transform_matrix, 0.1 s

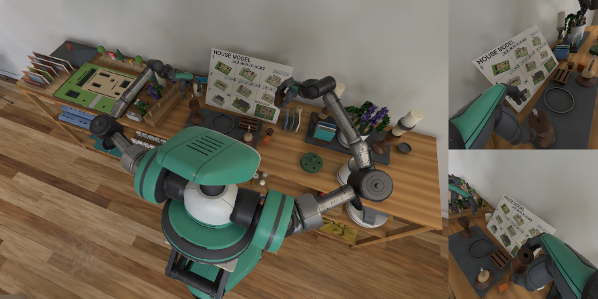R 526 -98 1100, -14 32 -94, 90 43 1, 33, tips 16 20 125, 24 68 125, 6 68 125, -10 43 56, -22 42 51. L 534 319 976, -16 -30 -94, -88 48 0, 61, tips 15 -8 124, 24 -84 126, 6 -84 126, -10 -41 57, -22 -41 51. Base. Camera -132 -140 1815, 45 20 -87, 38 -93 -2
right matrix: -0.407 0.902 -0.145 0.526 0.844 0.432 0.318 -0.098 0.349 0.007 -0.937 1.100; gripper: 0.033; thumb: 0.016 0.020 0.125; index: 0.024 0.068 0.125; middle: 0.006 0.068 0.125; ring: -0.010 0.043 0.056; little: -0.022 0.042 0.051
left matrix: -0.453 -0.877 -0.159 0.534 -0.824 0.481 -0.301 0.319 0.340 -0.005 -0.940 0.976; gripper: 0.061; thumb: 0.015 -0.008 0.124; index: 0.024 -0.084 0.126; middle: 0.006 -0.084 0.126; ring: -0.010 -0.041 0.057; little: -0.022 -0.041 0.051
base: 0.000 0.000 0.000

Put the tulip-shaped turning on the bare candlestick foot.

right matrix: -0.517 0.833 -0.196 0.509 0.779 0.553 0.295 -0.065 0.354 0.000 -0.935 1.055; gripper: 0.018; thumb: 0.016 0.036 0.122; index: 0.022 0.059 0.123; middle: 0.006 0.062 0.123; ring: -0.011 0.043 0.056
left matrix: -0.439 -0.889 -0.129 0.577 -0.851 0.458 -0.257 0.315 0.288 -0.003 -0.958 1.004; gripper: 0.070; thumb: 0.015 -0.004 0.124; index: 0.024 -0.089 0.125; middle: 0.006 -0.089 0.126; ring: -0.010 -0.040 0.062; little: -0.021 -0.040 0.054
